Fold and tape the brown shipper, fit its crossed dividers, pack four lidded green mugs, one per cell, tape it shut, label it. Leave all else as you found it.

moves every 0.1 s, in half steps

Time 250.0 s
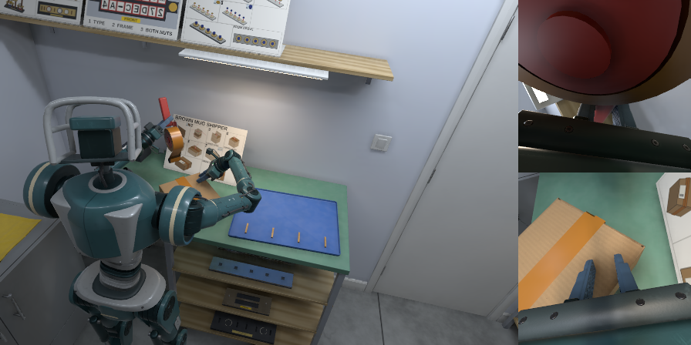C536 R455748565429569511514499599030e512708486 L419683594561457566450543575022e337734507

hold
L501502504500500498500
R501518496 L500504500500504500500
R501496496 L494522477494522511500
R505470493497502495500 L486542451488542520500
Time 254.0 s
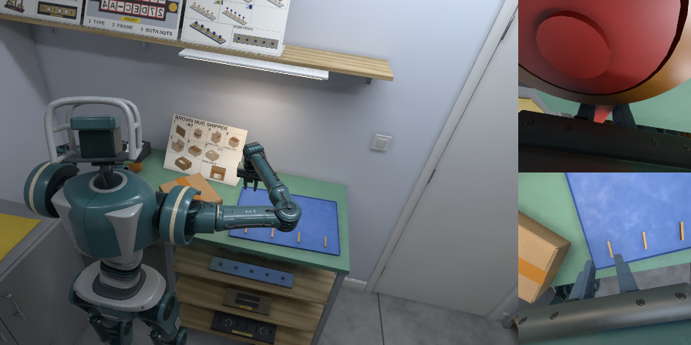C536 R515721519503598519598501480030e541683440 L349773564489587452597499477022e327701524

hold
L500498502504500501500
L502500502504500501533
L500502500502500500500
L500504500
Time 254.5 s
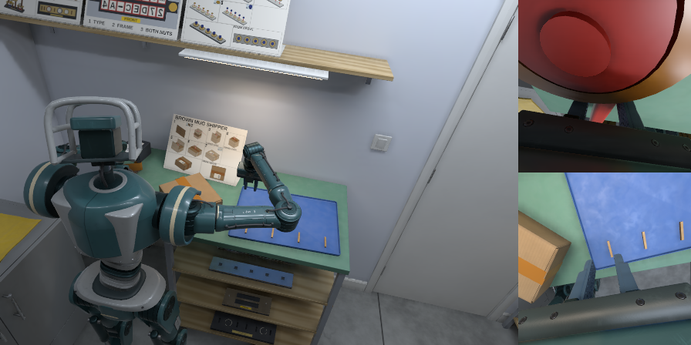C536 R515721519503598519598501480030e541683440 L349774564489588453597500477041e327701524

hold
hold
hold
L500500498500500500475
L500476500
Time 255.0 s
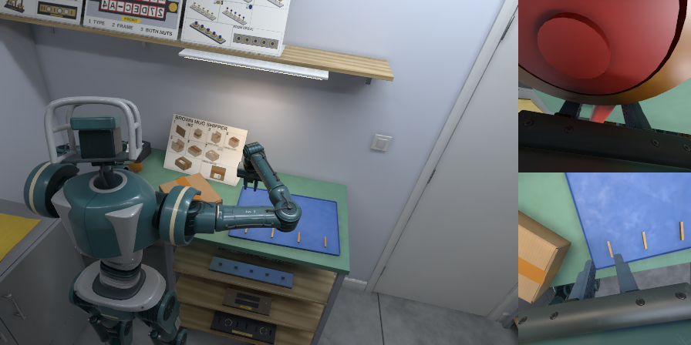C536 R515721519503598519598501480030e541683440 L349774564489588453597500477046e327701524

L500442500500502500500
L499416504510514500500e458448495
L497410506524534502500
L494408509532548501500
L496408511534552502500
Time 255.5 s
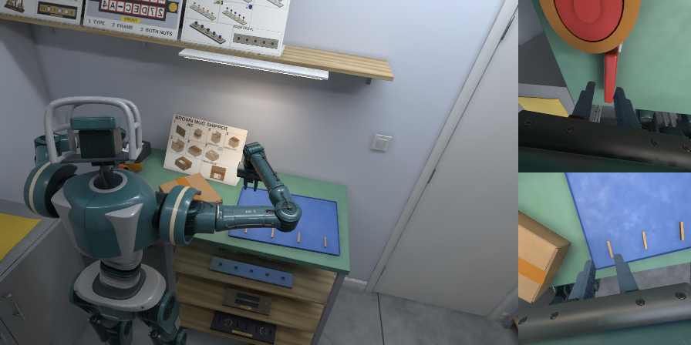C536 R515721519503598519598501480030e541683440 L348751565478594474588508453030e316689521

L498410514534550502500
L499410520536550502500
L498418538536552502500e467460478
L495434564534552502500e478468484
L491458586534552502500e484482487
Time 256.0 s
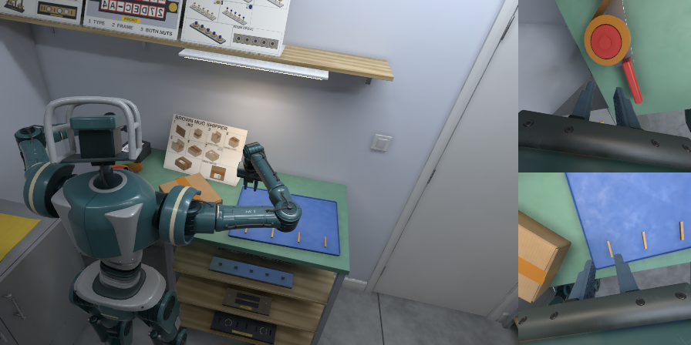C536 R515721519503598519598501480030e541683440 L347731576475595518558530424030e306679515

L491480598536550502500
L493490602536550502500
L492494604536552500500
L493500602536552500500
L493508600538552500500
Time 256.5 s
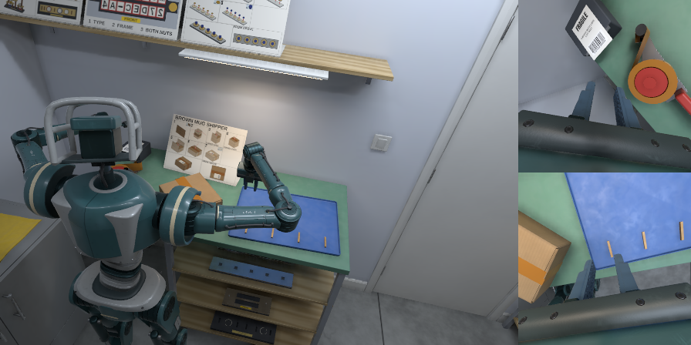C536 R515721519503598519598501480030e541683440 L344729603491582556519556420030e303680513

L498528585538552500500e488522490
L501554565538550500500
L503574539536550500500
L507586517536552500500
L506566503528538501500
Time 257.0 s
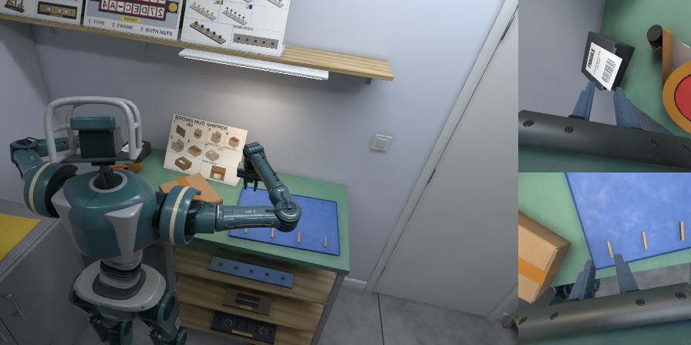C536 R515721519503598519598501480030e541683440 L345745616521560577485580442030e300689510

L503534496514518500500
hold
hold
hold
hold
L498500500
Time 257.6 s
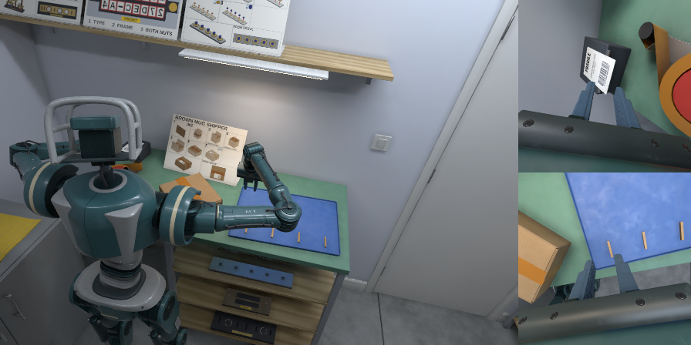C536 R515721519503598519598501480030e541683440 L345747615524557578483582445030e299692509

L499500496
L499500496
hold
hold
L503514519500500500507
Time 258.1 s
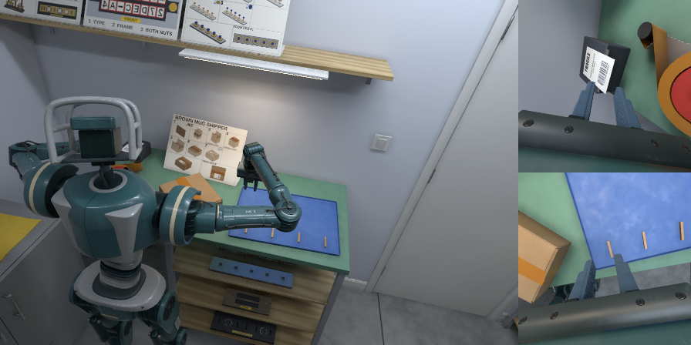C536 R515721519503598519598501480030e541683440 L345747615524557578483582445030e298692508

L506526536
L513534545
L511532544500498500500
L510526538
L507520530
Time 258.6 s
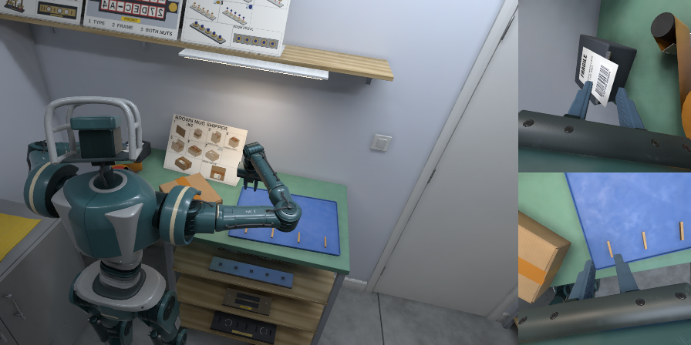C536 R515721519503598519598501480030e541683440 L348755626524558578483582445037e309695517

L506516525
L505514521
L504508513
hold
L500500502
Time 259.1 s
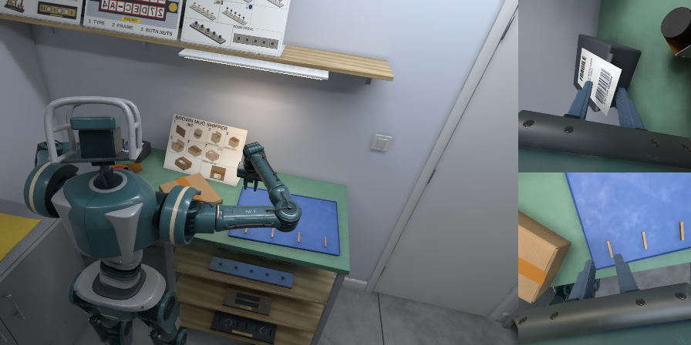C536 R515721519503598519598501480030e541683440 L349757629524558578483582445037e315696520

L498500500500498500463
hold
L500500500500500500500
hold
hold
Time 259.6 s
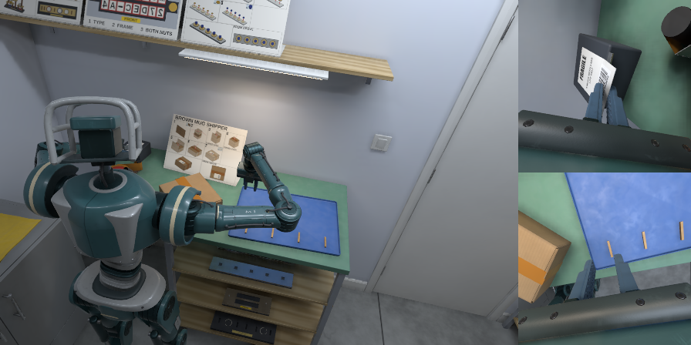C536 R515721519503598519598501480030e541683440 L349756630524557579484582446005e315696520

hold
hold
R500500502498500500500
R500500502 L497518491
L495510481
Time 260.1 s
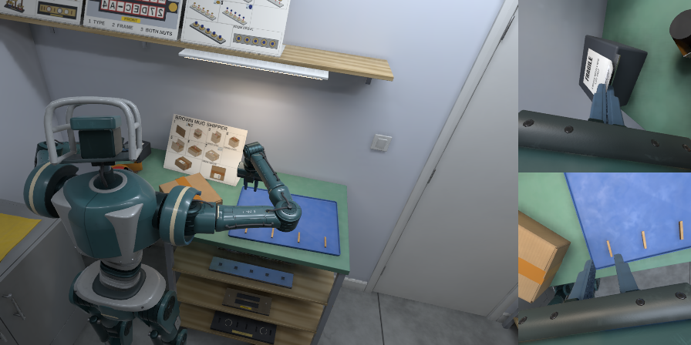C536 R515721519503598519598500480030e541683441 L349755630524555580484583447000e315696520

L491502468
L489492458
L489482460
R500500500 L490464462
L491450460
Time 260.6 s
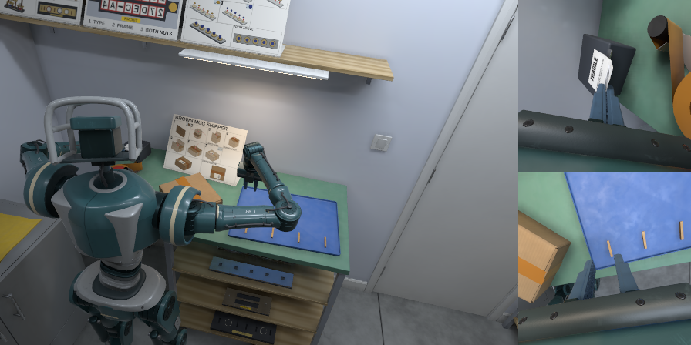C536 R515721519503598519598500480030e541683441 L346749621523557579483582445000e305693514

L489442458
L487442455
L487444455
L489448460
L492466476
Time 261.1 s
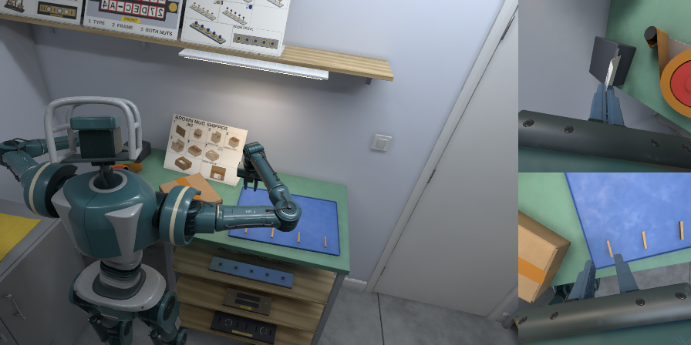C536 R515721519503598519598500480030e541683441 L343734609523557579483582445000e293687504

L497488491
hold
hold
hold
hold
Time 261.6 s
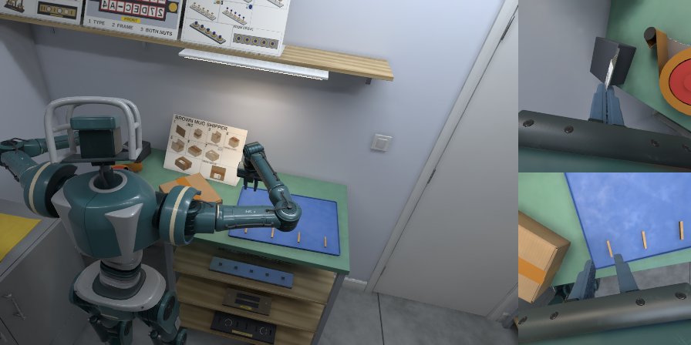C536 R515721519503598519598500480030e541683441 L343734609523557578483582445000e292686503

R484500544500500500470 L543498483500502498500e503496505
R468500590e482502592 L587496464503504496500
R461502611498500502500e468498614 L611496458505504497500
R463500609e461494609 L609496458506504499500
R461502607e451498607 L607494455506504499500
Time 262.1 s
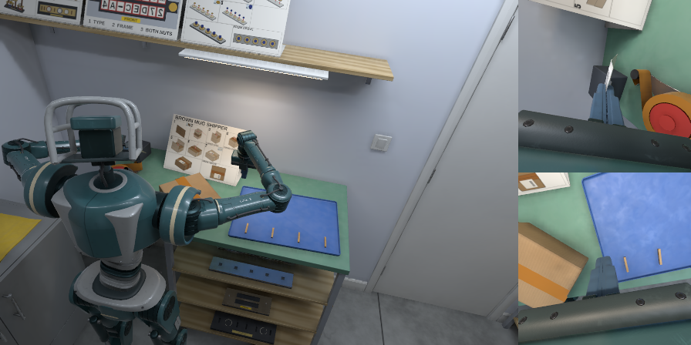C536 R507721542502599517598501480000e535683462 L366733600527554580483584449000e296688506

R463500609500500498500 L607496455505504497500
R461500609 L607496457505504497500
R461502609500500500500 L607496457504504499500
R463502609 L607494457504504499500
R463506607500500500500 L607492457507504497500
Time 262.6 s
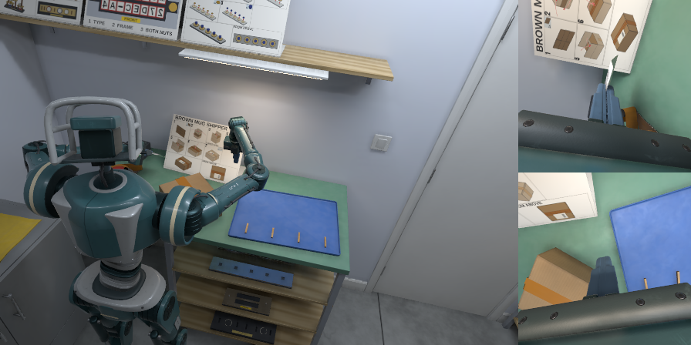C536 R497721570502599516598501480000e517682488 L394731589530549581483587453000e307694515

R468518594 L607496457507504497500
R473526575 L607494457507504497500e575518537
R487518542500500498500 L607494457504504499500
R497506516 L607494457504504499500
L607496457505504497500
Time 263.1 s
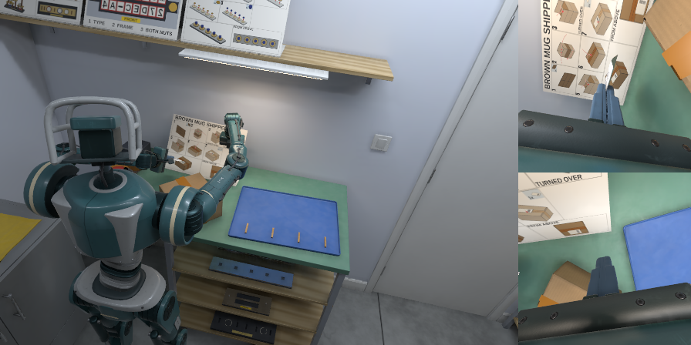C536 R492725583503599515598500480000e498681501 L423730578534545583484589458000e327700524

L607494455507504497500
L607492457507504497500e599510515
L607494457506504499500e602506509
L607494457506504499500e603508501
L607494455505504497500e603512493
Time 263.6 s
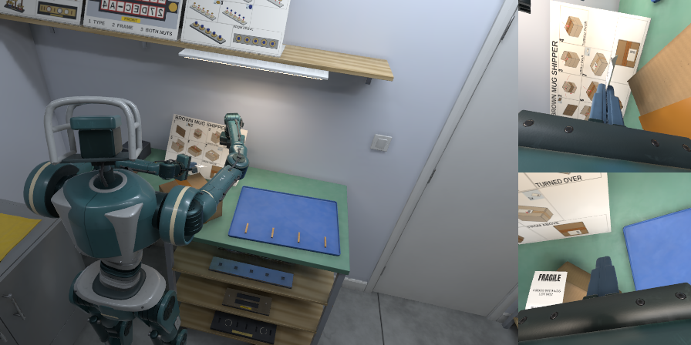C536 R492725583503599515598500480000e498680501 L451728567538539584484592464000e353703528

L605494457505504497500e602506487
L605494457507502497500e605504479
L607494457507504497500e602502473
L600494458504504499500e593498469
L561496474e559500478
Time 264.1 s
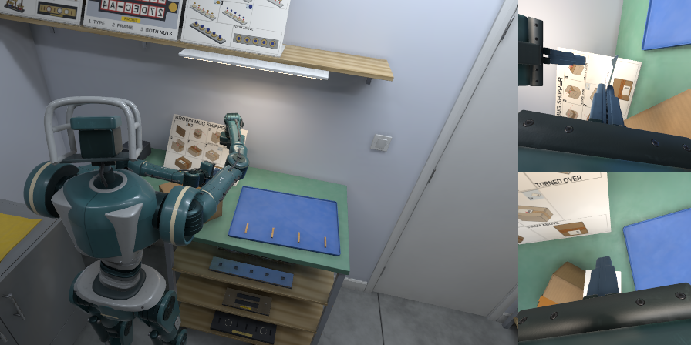C536 R493725583503599515598500480000e498681501 L479727556541535585485594468000e380704522

L520498489e520502491
Le500502500
L498500502
hold
hold
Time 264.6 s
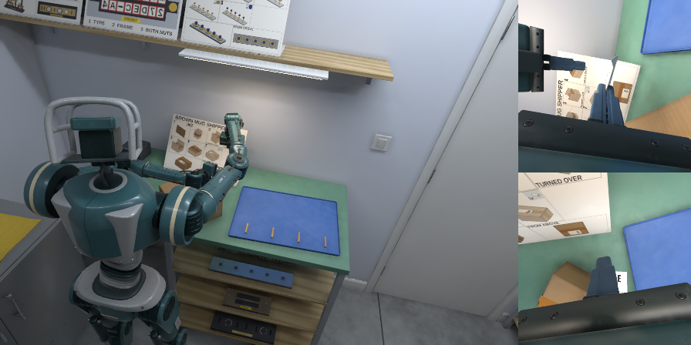C536 R492725583503599515598500480000e498681501 L479727556541535584485594468000e383704521

hold
L502500502
hold
R500500500
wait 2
B499499501
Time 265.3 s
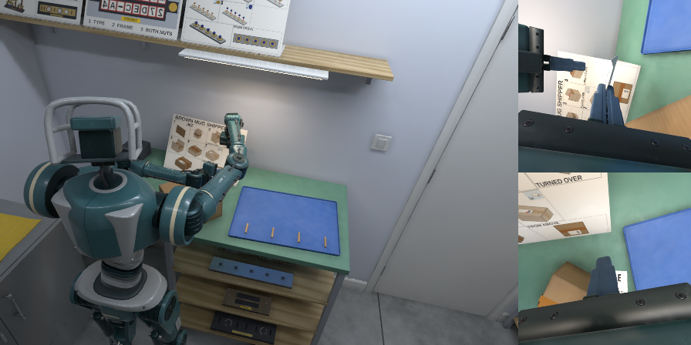C536 R492725583503599515598500480000e498681501 L479726556541535584485594468000e383704521

B498497505
B496493510
B493489516
B491486522
L500500498502500500500 B489483527
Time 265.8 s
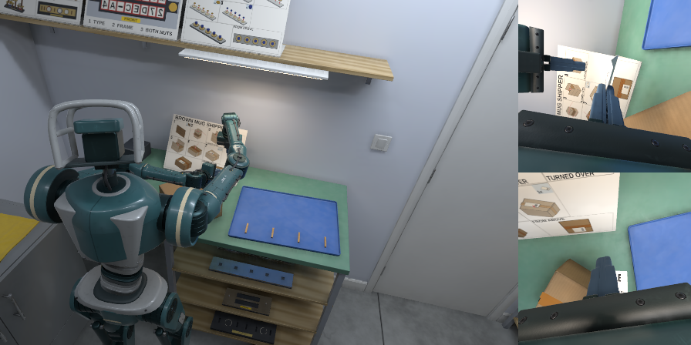C536 R488725583502599515599500485000e498681501 L477726556536535587487594468000e382704516

B487479532
B485476536
B483473541
B482471545
B480468549
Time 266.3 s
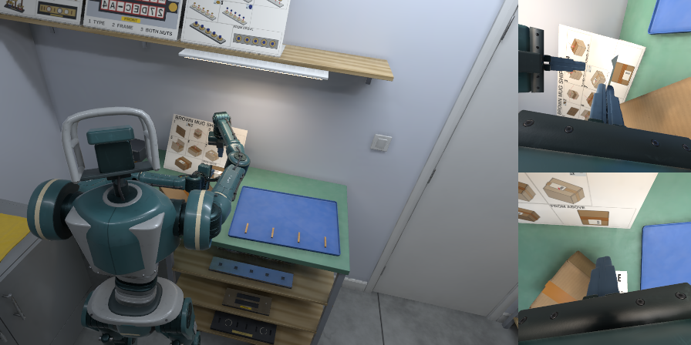C536 R477725583500599516600500500000e499681503 L470727554523534591492594467000e382704502

B479466552
B478463555
B477462558
B476460560
B476460561
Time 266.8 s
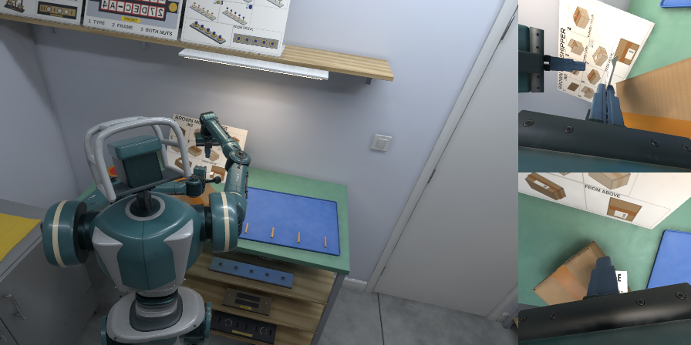C536 R461725580497599515598500521000e499681506 L460727550503534594499594466000e385704481

B476459562
B476459562
B475458562
B475459562
B476460561
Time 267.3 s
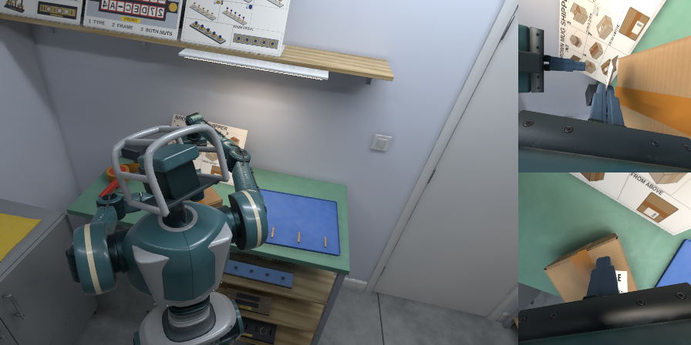C536 R445725573493599514590500543000e499681510 L451726543482534592507594466000e394704459

B477461559
B477462558
B478463555
B479465552
B481468548
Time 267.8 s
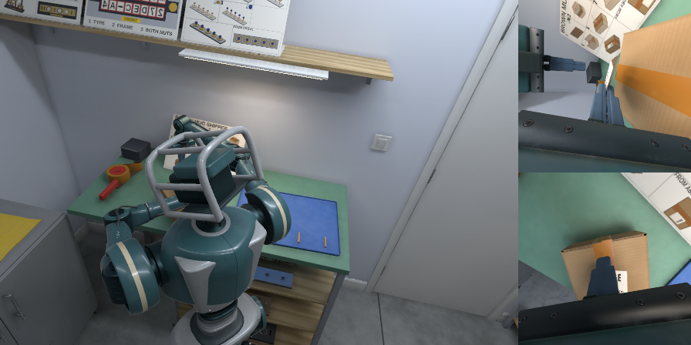C536 R433725563490599512580500560000e499681513 L445726536463534587513594468000e406704441

B482471545
B484474541
B485476537
B487479532
B489483526
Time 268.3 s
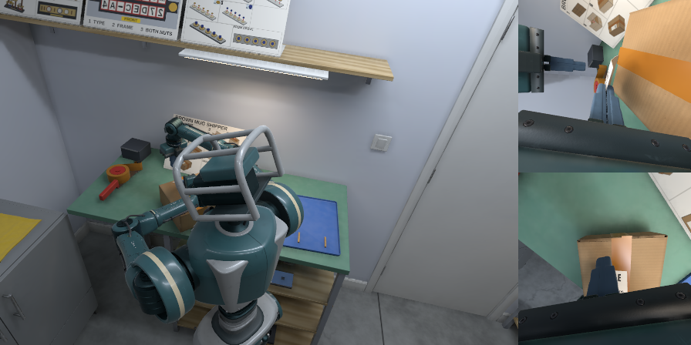C536 R426725556489599511571500571000e498681515 L441727530452534581517594470000e416704431

B491487521
B493490516
B495493511
hold
hold
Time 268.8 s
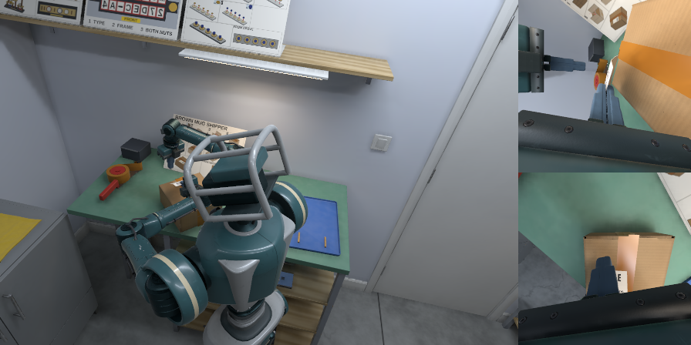C536 R424725553488599510568500574000e497681516 L441727528448534578519594471000e421704427

hold
hold
hold
R511524482 L490528500500498500500
R521548463502498500500 L480556499500496500500
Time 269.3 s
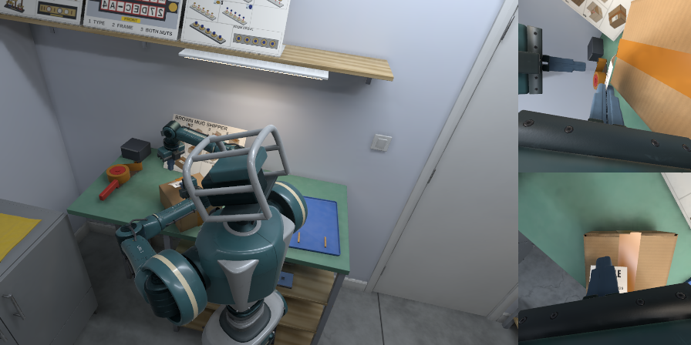C536 R425728551488599511568500574000e499682517 L439730528448534578519594471000e421705427

R528560454 L487562494
R528558454500498502500 L500550490500498500500
R525562462 L506542487
R521564471 L508538487
R511550484500500500500 L506534491
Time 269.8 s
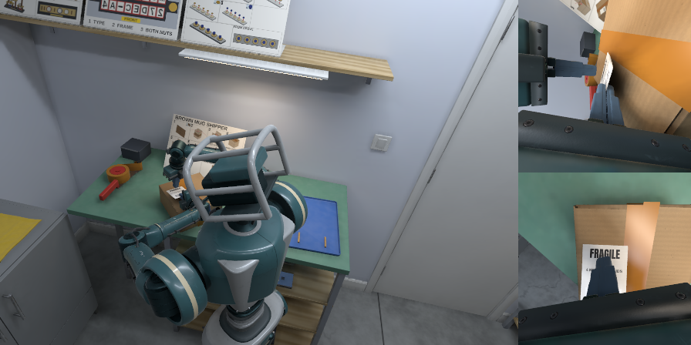C536 R431744541487599511567500574000e512693522 L439743525447534577519594472000e422712425

R503532492 L503528494
R500522498 L503516496
R500524500
R502520500
R502514500 L502500500500500500511
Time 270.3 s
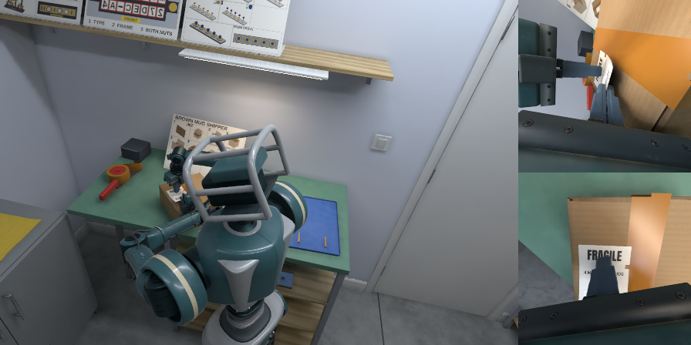C536 R431749540487598511567500574000e512696522 L439746525446534577519594472000e423714424

R500512502
hold
hold
hold
hold
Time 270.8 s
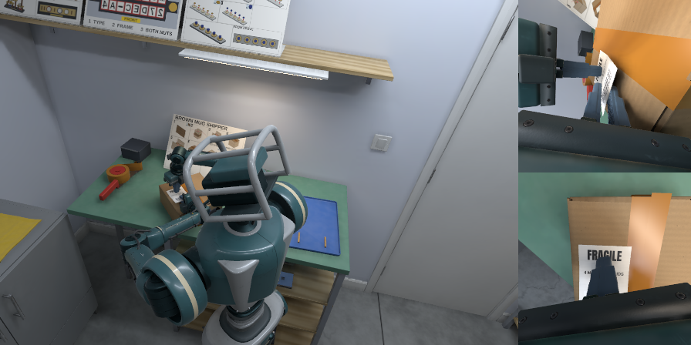C536 R431749540487599511567500574000e512696522 L440746525446534577519594472011e423714424

L503498496
L508494487e492494499
Re502496502 L514488476e489494496
L517486470e489496494
L520484467500500500519
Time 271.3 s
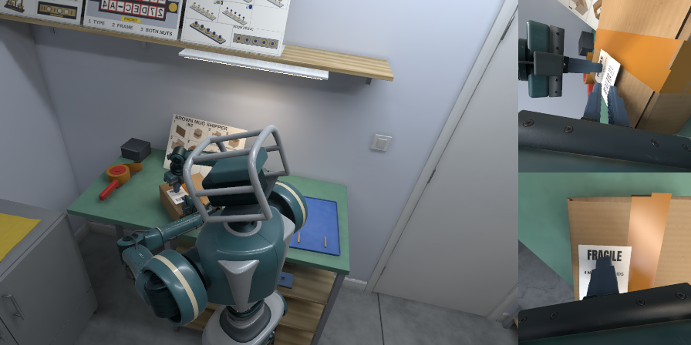C536 R431749540487599511567500574000e512695522 L443743519447534577519594472011e421714423

L530478456
L538470446
L538458444
L535450449
L530440454e497482508
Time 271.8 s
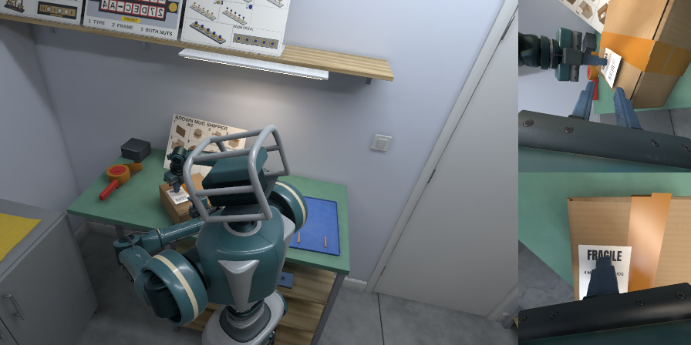C536 R431749540487599511567500574000e512695522 L453732505447534578519594472030e419713422

L524440464e498476512
L514460480
L505484495
hold
hold
L498502502
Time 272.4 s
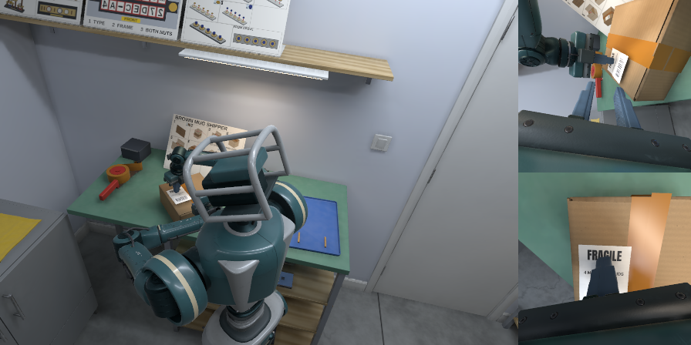C536 R431749540487599511567500574000e512695522 L456725501447534577519594472030e419710423

hold
L498502502
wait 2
R502494498 L498502502
R507478493
R516472476
R527480458
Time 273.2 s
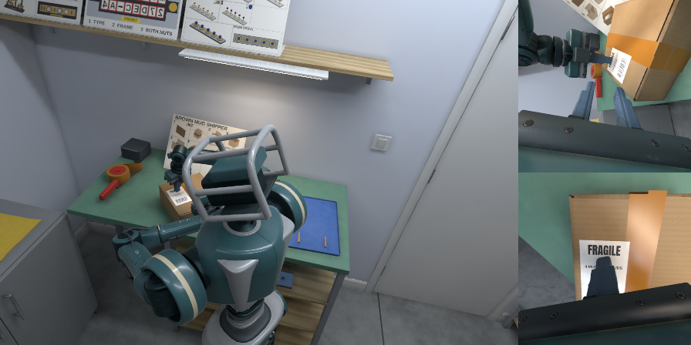C536 R433746538487599511567500574000e515694523 L455726502447534577519594472030e419710423

R524504464
R514526480
R506532491
R503522496
R500504500
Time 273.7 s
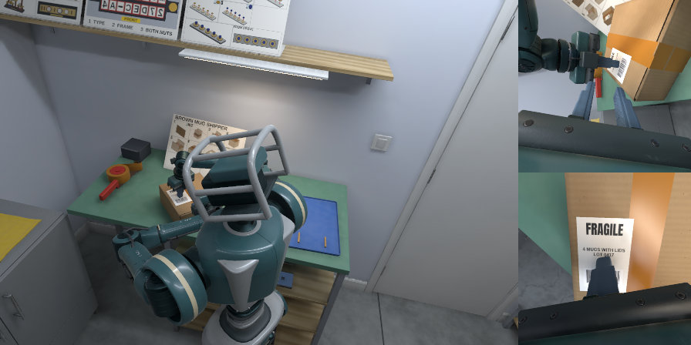C536 R437749533487598512567500574000e519696524 L456725501447534577519594472030e419710423

R502496498
R510480488
R519468475
R524484464
R525510462
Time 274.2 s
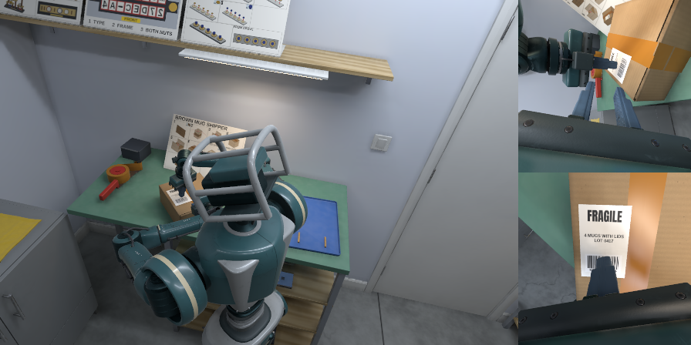C536 R440745528487598512567500575000e522695525 L456725501447534577519594472030e419710423

R516526476
R506528491
R500522500
R500516502 L500494502
R500512502504498503500
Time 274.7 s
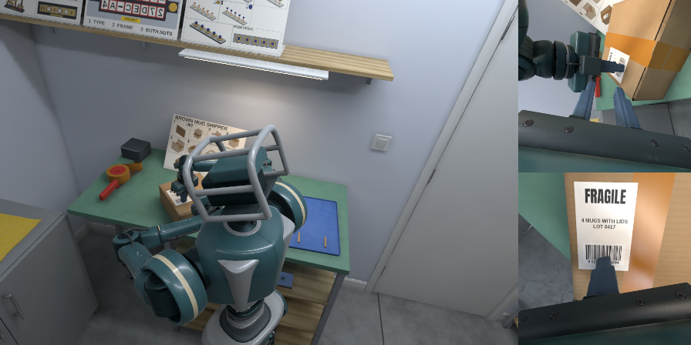C536 R442749525488599510567501574000e523697525 L455726502447535577520594471029e419710423

hold
hold
hold
R496470510506500503540e501480504
R491430517e497464506
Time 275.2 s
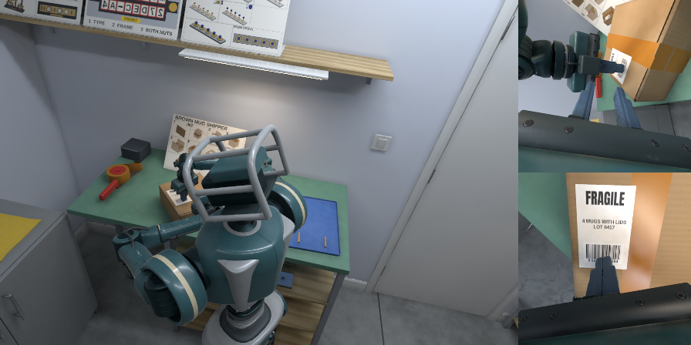C536 R442745526488599510566500575004e523696525 L455725502447534577519594472030e419710423

R478412533e483456503
R468420547
R460426558
R457430562
R457430562
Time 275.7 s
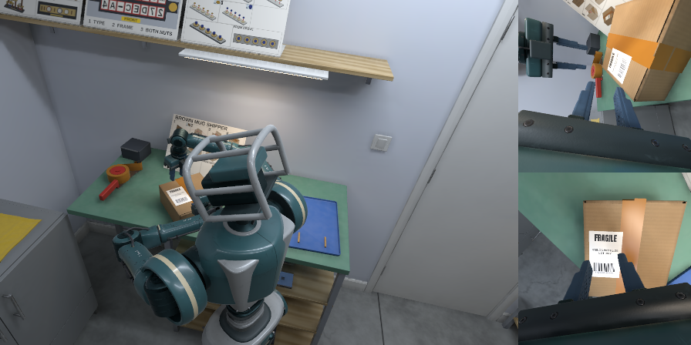C536 R433725539487599511566500575040e515685524 L456725502447534577519594472030e419710423

R460436556
R474460536
hold
R500498502
hold
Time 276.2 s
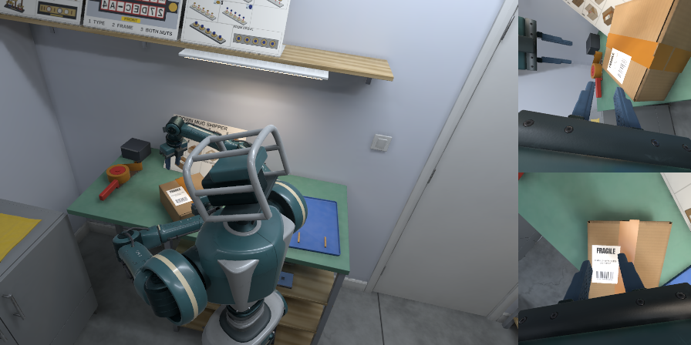C536 R428717545487598511566500575040e506680521 L456725502447534577519594472030e419710423

R502504498500500500460 L499500494500500500540
R511520484 L504498466500500500540
R521536469 L509496435500500500540
R529544460 L511494423500500500538
R529546458 L508494428
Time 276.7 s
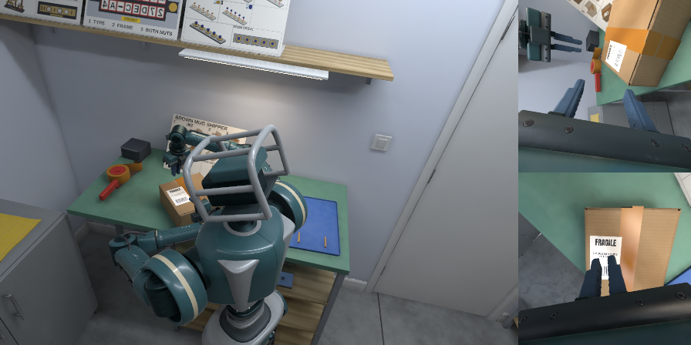C536 R433725539487598512566500575007e512684523 L457724489447534578519594472064e416712420

R527548460e539524511 L505496456
R527548460e533516510
R527546460e529518507
R527546462
R522552467 L500500500
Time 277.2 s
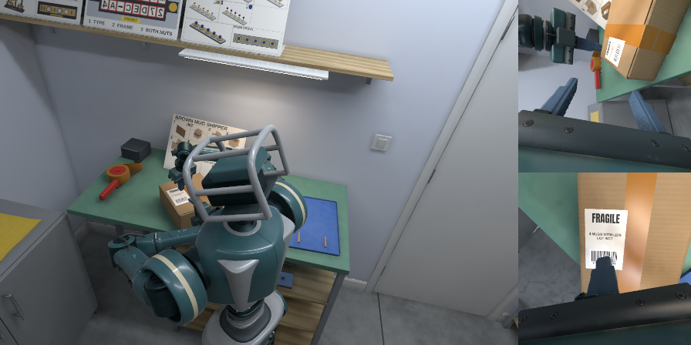C536 R440737528487598512566500575000e521690525 L458724485447534577519594472080e416713420

R519558473
R511554484
R506546491
R503536496
R502524498
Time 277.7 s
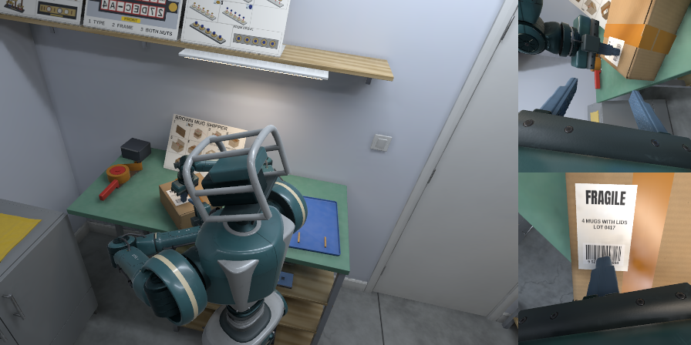C536 R442749525487598511566500575000e524696525 L458724485447534577519594472080e416713420

R502514500
hold
hold
R504472503500500498540
R509434508500500498540
